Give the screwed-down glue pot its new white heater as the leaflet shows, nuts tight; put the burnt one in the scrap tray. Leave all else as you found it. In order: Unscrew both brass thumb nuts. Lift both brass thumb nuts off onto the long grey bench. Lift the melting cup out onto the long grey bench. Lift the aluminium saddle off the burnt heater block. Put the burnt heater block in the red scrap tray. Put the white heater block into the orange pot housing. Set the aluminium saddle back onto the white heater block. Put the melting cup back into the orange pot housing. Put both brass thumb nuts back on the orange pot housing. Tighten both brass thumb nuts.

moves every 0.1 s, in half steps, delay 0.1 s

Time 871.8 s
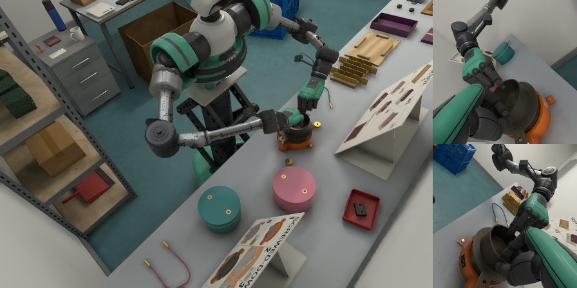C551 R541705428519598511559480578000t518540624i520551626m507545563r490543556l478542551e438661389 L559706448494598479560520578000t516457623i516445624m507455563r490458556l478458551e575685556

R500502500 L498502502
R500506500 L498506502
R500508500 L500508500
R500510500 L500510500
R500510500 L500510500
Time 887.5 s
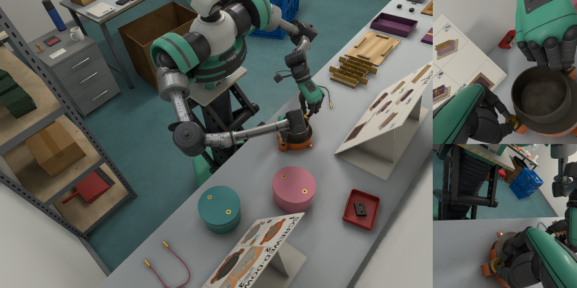C551 R535712424501600499509501600000t514536624i516557625m506544574r490540566l479539559e457669393 L564713453500600499452501588000t515464624i516443625m507457574r490460566l479461560e574688552

R497512496502618500500t502507498i501493498m500500497r500500497l500500498e400498488 L498514500500616500500
R497512494502612500500t502508498i501492498 L498514500500612500500t501500500
R497512496500608500500t502509497i502491497m500500497r500500497l500500497 L500514500500608502500
R498512498500606502500t502510497i502489496m500500497r500500497e453518509 L500514500502608502500
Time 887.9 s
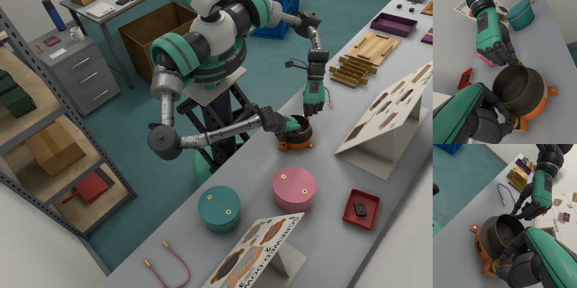C551 R535712424501600499579500561000t514536624i516558626m506544572r490540563l479539558e438669391 L564713453501600499531500595000t514464624i516442625m507457574r490460566l479461560e579679558

R496514499502606502500t502510497i502488496m500500497l501501498e472558526 L500514500502608500500
R496514499500612502500t502511496i502487495m500500497r500500497l501501498e495572529 L498514500500612500500
R496512501500618502500t502512496i502485495m500500497l501501498e528566529 L498514500500616500500
R498508500500622502500m500500497r500500497l500500498e561560529 L500510500502622500500
